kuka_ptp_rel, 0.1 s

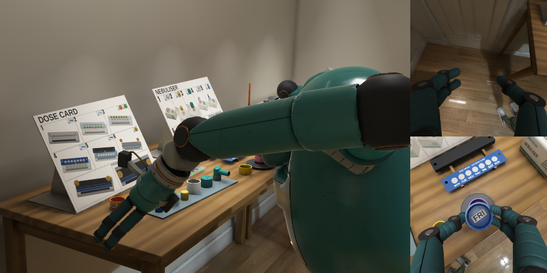R joints -36 43 60 120 51 -84 124, 143 -692 103, 25 -43 -87, -83 -56 4, 38, tips 0 -28 145, 12 27 146, -12 27 146. L joints 46 112 -39 130 -96 37 -60, 451 343 203, 58 -21 -79, -34 -94 0, 65, tips 0 42 146, 12 -40 147, -12 -40 147. Torso joints 464. Base. Camera 257 1186 602, 5 -97 -25, -100 -6 3

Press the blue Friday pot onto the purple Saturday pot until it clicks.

R: PTP_REL {A1 0.71, A2 0.43, A3 -0.74, A4 -1.32, A5 -0.43, A6 0.57, A7 -0.34}
R: GRIP(23.1)
L: GRIP(65.4)
